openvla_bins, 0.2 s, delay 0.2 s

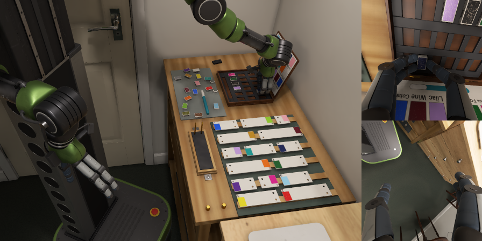R -222 151 775, 29 78 55, 83 8 -55, 126, tips 0 -75 146, 12 74 147, -12 74 147. L 336 -132 1341, -2 70 71, -16 -71 69, 15, tips 0 17 146, 12 -15 146, -12 -16 146. Base. Camera 1708, 2 -70 -71

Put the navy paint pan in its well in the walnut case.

128 128 128 128 128 128 255 128 128 128 128 128 128 128 128 128 128 128 128 128 128 128 36 128 131 129 128 125 128 128 125 128 128 128 128
